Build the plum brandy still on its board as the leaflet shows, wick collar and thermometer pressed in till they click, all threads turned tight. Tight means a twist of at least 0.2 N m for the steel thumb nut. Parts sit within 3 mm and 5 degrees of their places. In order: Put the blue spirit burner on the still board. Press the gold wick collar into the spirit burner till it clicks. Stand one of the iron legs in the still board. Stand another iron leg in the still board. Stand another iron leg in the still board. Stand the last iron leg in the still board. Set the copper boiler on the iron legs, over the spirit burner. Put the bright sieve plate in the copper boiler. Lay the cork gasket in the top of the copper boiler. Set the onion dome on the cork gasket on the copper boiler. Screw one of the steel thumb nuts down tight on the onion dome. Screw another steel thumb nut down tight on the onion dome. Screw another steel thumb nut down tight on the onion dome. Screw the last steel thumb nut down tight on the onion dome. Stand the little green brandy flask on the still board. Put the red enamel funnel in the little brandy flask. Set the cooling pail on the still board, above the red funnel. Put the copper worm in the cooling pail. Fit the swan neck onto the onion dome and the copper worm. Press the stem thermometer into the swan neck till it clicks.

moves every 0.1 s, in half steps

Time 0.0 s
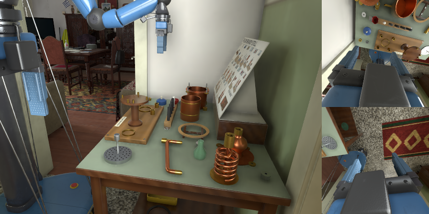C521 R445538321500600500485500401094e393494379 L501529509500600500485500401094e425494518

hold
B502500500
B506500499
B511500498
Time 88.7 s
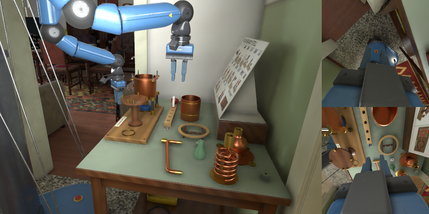C521 R517550445500600507599501485027e443491411 L442604533500600500554500416027e381509495

R518562472488506500500
R508548489492506501500
R500530498494504499500
R498512500
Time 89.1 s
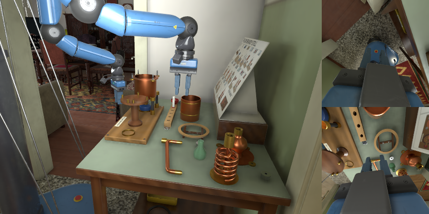C521 R520561441499600500598501481027e447488412 L442604533500600500554500416027e381509495

hold
hold
R500504500e498510500 L500502500e496508497
R500514500e500520500 L500514500e496520497
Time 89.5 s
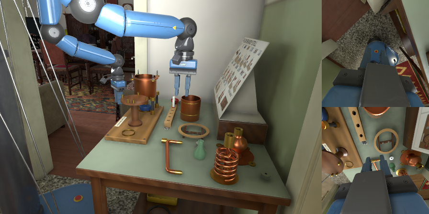C521 R520562441500600500598500481027e447489412 L442604533500600500554500416027e381510495

R500528500e500532500 L500528500e496532497
R500540500e500540500 L500542500e500540500
R500552500e502542500 L500552500e502542502
R500550500e502540500 L500550500e502542502
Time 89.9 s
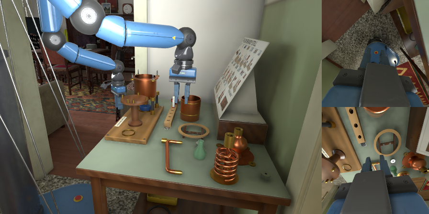C521 R520571441500600500598500481027e447497412 L442613533500600500554500416027e382518495

R500544500e502540500 L500544500e500540500
R500538500e500540500 L500538500e498540500
R500538500e500540500 L500538500e498540500
R500540500e500542500 L498540500e498540500
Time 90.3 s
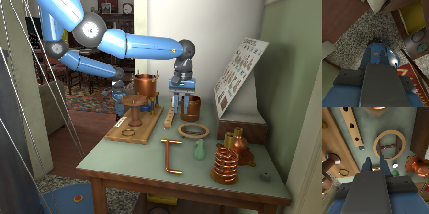C521 R520580441500600500598500481027e447505412 L442622533500600500554500416027e382527495

R500540500e500542500 L500540500e498542500
R500534500e498544500 L500536500e496542497
R500524500e496542497 L500524500e493538495
L500510500
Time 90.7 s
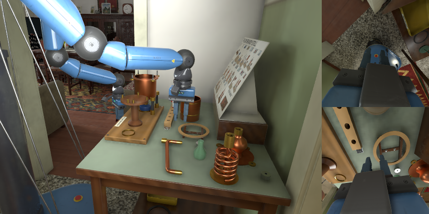C521 R520588441500600500598500481027e447515412 L442630533500600500554500416027e381536495

R498502500 L500502500
hold
hold
hold
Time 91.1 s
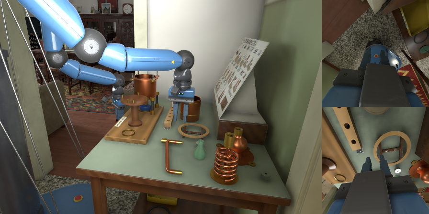C521 R520588441500600500598500481027e447515412 L442630533500600500554500416027e381536495

R500522500
R502542502
R500544502
R502532500
